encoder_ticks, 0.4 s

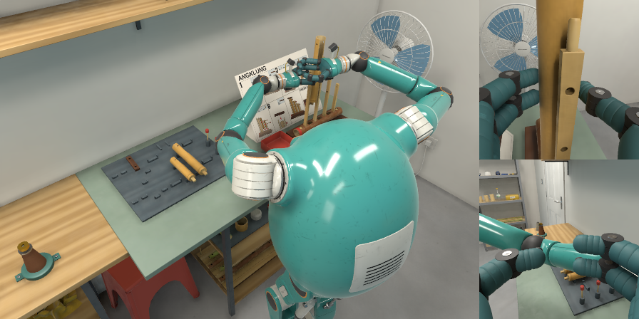R joints 39 74 -15 120 -25 42 -152, 384 -112 393, 8 100 1, 100 -8 1, 23, tips 0 -21 130, 12 20 130, -12 20 130. L joints 73 6 -38 63 112 -42 29, 510 -268 292, 0 -100 -5, -100 0 -1, 32, tips 0 24 145, 12 -25 146, -12 -25 146. Torso joints 482. Base. Camera -519 515 961, 69 -30 -66, -42 -91 -2
2489,2884,1879,3413,1760,2525,314,23,0,-21,130,12,20,130,-12,20,130,2879,2122,1619,2769,3321,1572,2378,32,0,24,145,12,-25,146,-12,-25,146,482,0,0,2048

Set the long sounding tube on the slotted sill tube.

2489,2884,1879,3413,1760,2525,314,24,0,-21,130,12,20,130,-12,20,130,2838,2101,1616,2736,3334,1569,2300,17,0,3,137,12,-8,141,-12,-9,141,482,0,0,2048
